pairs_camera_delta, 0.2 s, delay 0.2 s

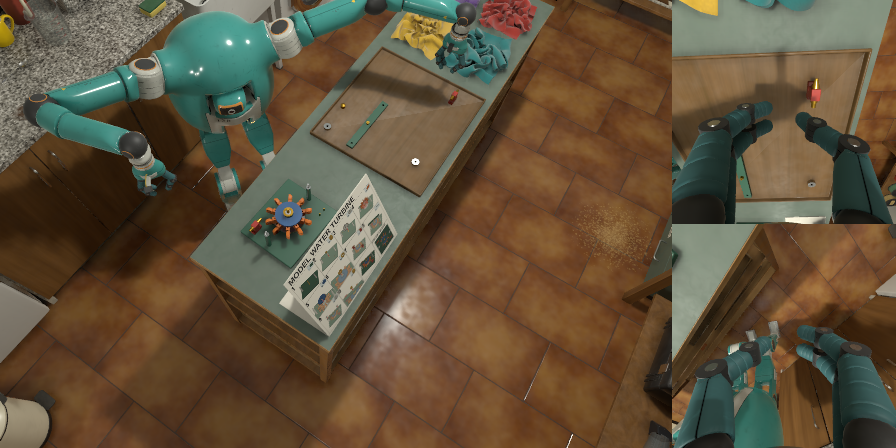R -550 -113 1522, -2 43 90, -98 19 -11, 28, tips 0 -23 145, 12 22 147, -12 22 147. L 412 -579 1787, -3 43 90, 78 58 -25, 25, tips 0 22 146, 12 -21 147, -12 -20 147. Base. Camera 1520, 2 -42 -91

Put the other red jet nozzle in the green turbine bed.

R: position x=+1 y=-2 z=+0 rotation rx=-0.1 ry=-0.1 rz=+0.0 grip=+1 thumb thumb_x=+0 thumb_y=+0 thumb_z=+0 index index_x=+0 index_y=+0 index_z=+0 middle middle_x=+0 middle_y=+0 middle_z=+0 | L: position x=+1 y=-1 z=+2 rotation rx=-0.1 ry=-0.1 rz=+0.0 grip=+1 thumb thumb_x=+0 thumb_y=+0 thumb_z=+0 index index_x=+0 index_y=+0 index_z=+0 middle middle_x=+0 middle_y=+0 middle_z=+0 | base forward=-33 left=+52 turn_left=-5.8
